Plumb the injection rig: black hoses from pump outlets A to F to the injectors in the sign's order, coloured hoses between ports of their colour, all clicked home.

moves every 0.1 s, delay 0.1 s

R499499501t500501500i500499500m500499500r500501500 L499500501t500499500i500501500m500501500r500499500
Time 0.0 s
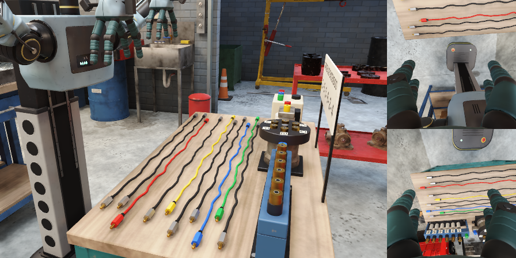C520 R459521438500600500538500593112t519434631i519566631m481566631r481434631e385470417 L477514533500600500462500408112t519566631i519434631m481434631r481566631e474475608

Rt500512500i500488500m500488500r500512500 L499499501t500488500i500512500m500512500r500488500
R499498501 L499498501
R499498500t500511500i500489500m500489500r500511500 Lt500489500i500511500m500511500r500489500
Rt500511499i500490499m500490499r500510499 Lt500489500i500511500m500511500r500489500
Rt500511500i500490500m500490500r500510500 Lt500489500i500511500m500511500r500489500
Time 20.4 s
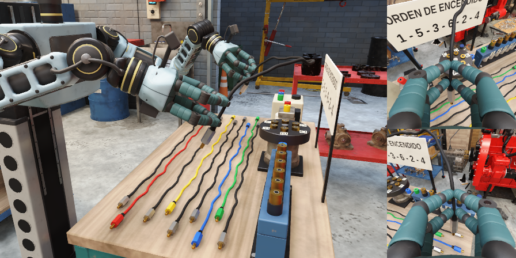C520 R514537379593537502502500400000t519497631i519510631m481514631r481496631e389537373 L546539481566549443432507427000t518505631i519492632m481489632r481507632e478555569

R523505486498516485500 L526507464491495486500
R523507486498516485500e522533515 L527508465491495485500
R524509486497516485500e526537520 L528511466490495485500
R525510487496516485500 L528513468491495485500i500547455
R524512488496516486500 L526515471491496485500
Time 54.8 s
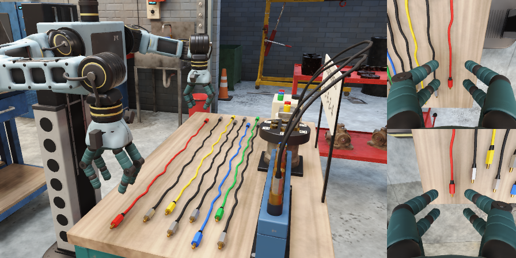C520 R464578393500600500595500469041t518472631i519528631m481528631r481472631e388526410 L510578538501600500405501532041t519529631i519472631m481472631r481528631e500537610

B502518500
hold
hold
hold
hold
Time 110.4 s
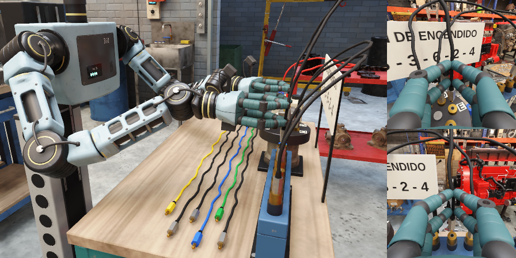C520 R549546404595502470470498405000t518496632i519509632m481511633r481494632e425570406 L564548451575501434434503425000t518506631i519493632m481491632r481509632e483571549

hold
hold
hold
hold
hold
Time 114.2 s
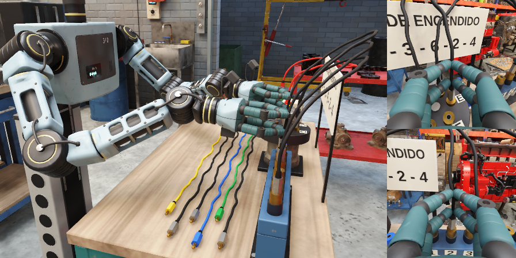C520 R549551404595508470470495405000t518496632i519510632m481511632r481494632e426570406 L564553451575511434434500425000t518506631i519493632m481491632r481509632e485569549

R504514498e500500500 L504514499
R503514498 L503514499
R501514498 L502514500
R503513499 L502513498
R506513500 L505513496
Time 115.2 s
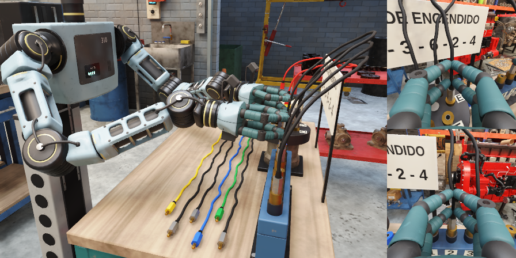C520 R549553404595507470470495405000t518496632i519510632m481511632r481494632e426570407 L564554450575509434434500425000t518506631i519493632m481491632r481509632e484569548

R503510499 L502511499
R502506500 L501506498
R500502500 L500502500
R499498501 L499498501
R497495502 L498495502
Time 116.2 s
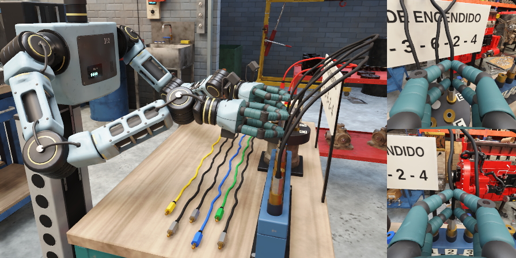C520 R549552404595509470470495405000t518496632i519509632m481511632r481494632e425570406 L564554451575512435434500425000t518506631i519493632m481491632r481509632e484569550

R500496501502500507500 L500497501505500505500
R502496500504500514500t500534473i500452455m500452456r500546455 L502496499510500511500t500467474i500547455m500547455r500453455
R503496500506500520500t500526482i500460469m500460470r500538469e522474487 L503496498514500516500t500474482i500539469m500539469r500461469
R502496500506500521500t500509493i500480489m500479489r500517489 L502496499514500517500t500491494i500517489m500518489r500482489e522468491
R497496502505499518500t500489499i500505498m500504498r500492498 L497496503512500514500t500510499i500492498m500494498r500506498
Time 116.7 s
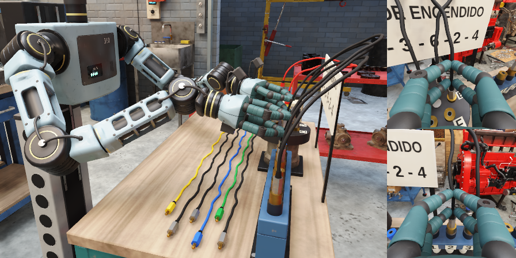C520 R550552404593522470470495405000t518496632i519510632m481511632r481494632e429566403 L565554450573525436434501425000t518506631i519493632m481491632r481509632e488564549

R489495505504499514500t500494500i500501499m500499499r500496499 L491495508509500510500t500505500i500495499m500497499r500503499
R475494509503499509500t501483500i500515499m500512499r500484499 L480494517506500507500t500517501i500483500m500485499r500514499
R465494512502500507500t500492500i500508500m500507500r500492500 L473494524505500505500t500508501i500488501m500492501r500508501
R463493511502498506500t500485500i500516500m500516500r500484500 L471493526503502504500t500515500i500483500m500485500r500515500
R465492508502496505500t500491500 L474492526503504503500t500509500i500490500
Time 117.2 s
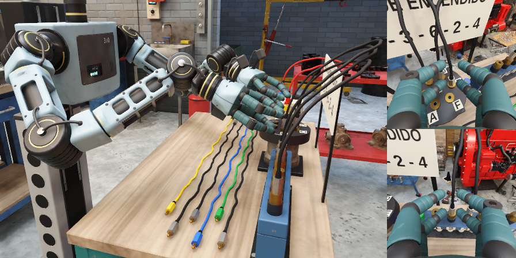C520 R544550406587542473472495404021t519481631i519518631m481517631r481482631e430560400 L560552454568544441434501425022t518520631i519481631m481482631r481518631e492559550

R468492504502492507500 L477492525503508504500i500494500e503499526
R468493501502489509500e479487480 L479493525505512505500
R467494499502485511500 L480494527506515506500
R467495497502483512500 L482495528507516507500
R467497493502482513500 L482496529508517507500
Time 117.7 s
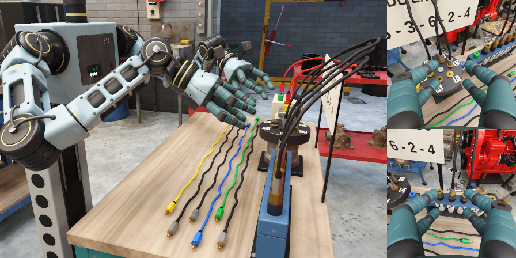C520 R529547408584552485485495401040t519472631i519528631m481528631r481472631e421557392 L550549465557552436425501434040t518528631i519472631m481472631r481528631e493559562

R468499491501481514500 L483497529509517507500
R469501488500481514500 L484499530509517506500
R470503487499481514500 L485501530510517506500
R470504485499481514500 L486502531510517505500
R471505484498482514500 L487503531511516505500
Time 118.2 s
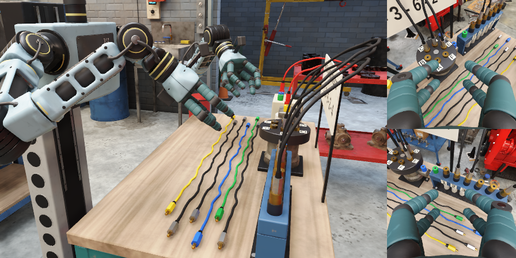C520 R515547405573568507513496401040t519472631i519528631m481529631r481471631e411549385 L542549477535565432411501454040t518528631i519472631m481472631r481528631e494556572

R473507483497482513500 L488505531511516505500
R474509482496482513500 L489506531512515505500
R476510481496482513500 L490508531513515504500
R476510481495482513500 L491509531513514503500
R477512480494482513500 L491510530513514503500
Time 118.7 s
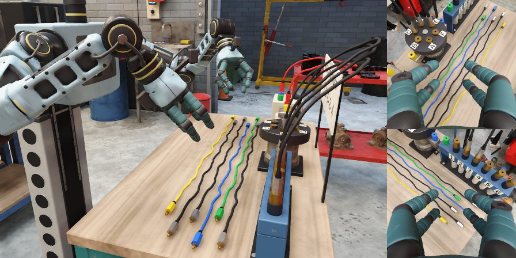C520 R504551398557580520538497408041t519472631i519528631m481529631r481471631e407544383 L537551489517576437403500474040t518528631i519472631m481472631r481528631e495552579

R478513480493481512500 L492512530514514503500
R479514480493482512500 L493513529514514502500
R480515481492482511500 L494514529515513501500
R481517481491482511500 L494516528515513500500
R481518481490482511500 L494517527515513500500e501488510
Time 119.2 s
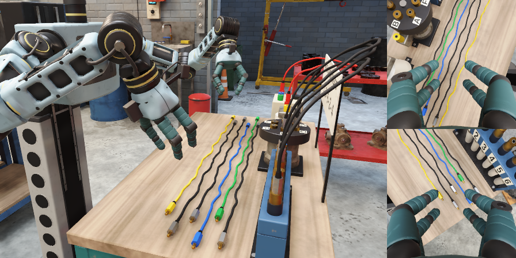C520 R494557389533591525564498424041t519472631i519528631m481529631r481471631e408541382 L533557503502589454400500497040t518528631i519472631m481472631r481528631e495548583

R483519481490482510500 L494519526515512500500e501485512
R484520482489483509500e501493499 L495520525515512499500e501483513
R485522483489483508500e499491498 L495522523516511498500e501485510
R486523484488482508500e498493498 L496523521516511497500e501489506
R489524488488482507500 L497524517516511497500e502491502
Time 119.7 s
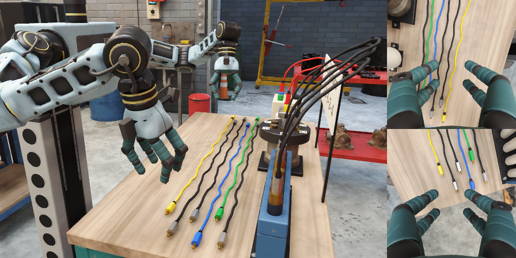C520 R486566380513598517583499444041t519472631i519528631m481529631r481471631e408539381 L531566515496597475401500516040t518528631i519472631m481472631r481528631e495543588

R492523491488482506500 L497524513516511497500e504492497
R495521495489485505500 L498521509514509497500e504494495
R497517497491488504500 L498517505511507497500
R498511500494492502500 L499511502507504497500
L499505501
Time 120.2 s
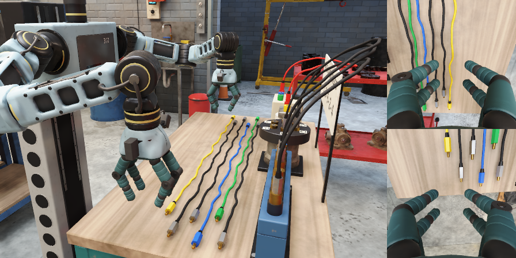C520 R483575376502600504593499465041t519472631i519528631m481529631r481471631e408539381 L530575520498600496404500529040t518528631i519472631m481472631r481528631e496540588

R499501501499499500500
hold
hold
R499499501 B500501500
B500509500
B500523500
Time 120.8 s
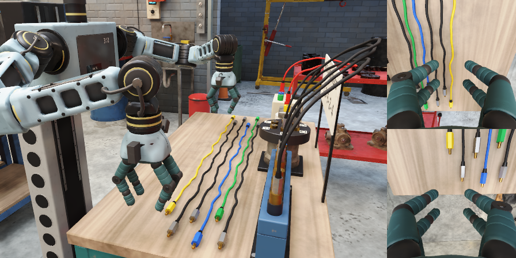C520 R483578375501600500595500469041t519472631i519528631m481529631r481471631e408539382 L530577521501600501405500532040t518528631i519472631m481472631r481528631e496540587

B500539500
B500551500
B500558500
B500559500
B499554500
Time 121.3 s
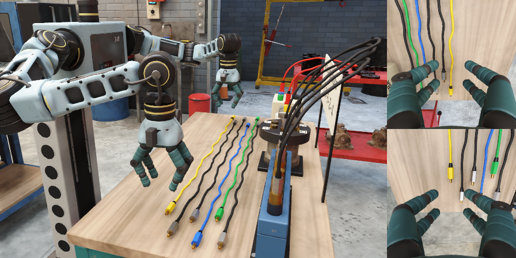C520 R489577395501600500595500469041t519472631i519528631m481529631r481471631e414539401 L536577540500600500405500532040t518528631i519472631m481472631r481528631e502540607

B499543500
B500527500
B500511500
hold
hold
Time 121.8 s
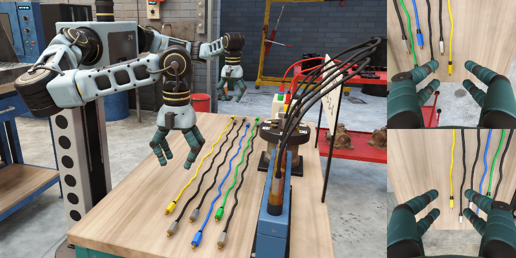C520 R494577414500600500595499469041t519472631i519528631m481529631r481471631e419539419 L542577559500600500405500532040t518528631i519472631m481472631r481528631e508540624

hold
hold
hold
hold
hold
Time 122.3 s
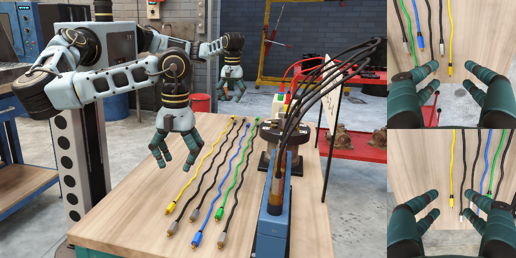C520 R494577412501600500595500469041t519472631i519528631m481529631r481471631e419539418 L542577558500600500405500532040t518528631i519472631m481472631r481528631e507540624

R499500500t500501500i500499500m500499500r500501500 L499500500t500499500i500501500m500501500r500499500
R499503501t500512500i500488500m500488500r500512500 L500506502t500489500i500510500m500511500r500489500
R499506501 L500512505t500491498i500514497m500514497r500487497
R499509501t500512500i500488500m500488500r500512500 L501518507t500496500i500504500m500503500r500497500
R499511501500499500500t500505499i500493498m500493498r500507498 L501521507t500498500i500503500m500502500r500498500
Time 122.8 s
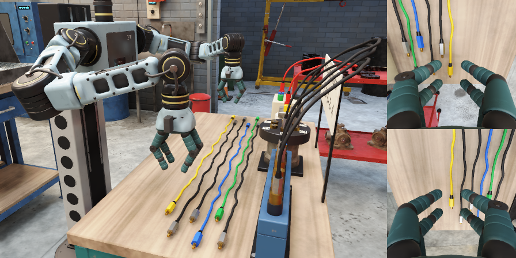C520 R494578412501600500595500469024t519480631i519521631m481521631r481479631e419539419 L542579558500600501405500532026t518521631i519479631m481479631r481521631e507540624

R499512501t500515494i500477490m500477490r500523490 L501522507t500486496i500519493m500519493r500481493
R499512501t500505499i500493498m500493498r500507498 L501522507t500497501i500502501m500502501r500497501
R499512501t500513494i500481491m500481491r500519491 L501522508500501500500t500490496i500516494m500515494r500485494
R499512501t500494503i500508504m500507504r500493504 L501522507t500505502i500492503m500492503r500508503
R499512501500499500500 L500520505
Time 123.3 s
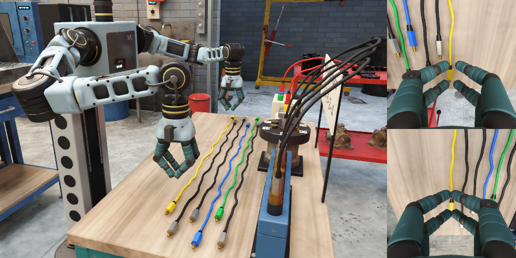C520 R494583412500600500595500470000t519492629i519506627m481507627r481493627e418540419 L542587560500600501405500532008t518513630i519490629m481489629r481511628e505543627

R499512500 L500518503
R500512500 L499516501
R499512500i500502501 L498514501
R499512501 L491510503
R499512501500499500500 L485505506
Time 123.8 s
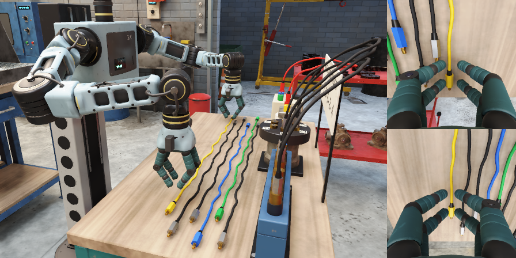C520 R494589412500600501596500471010t519486631i519513631m481513631r481487631e418542419 L543596562500600501405500533018t518517631i519483631m481483631r481517631e503546628

R499512501 L488499504
R499511501 L495496498
R500510501 L498498487
R500510501 L497501478
R499511500 L496506480
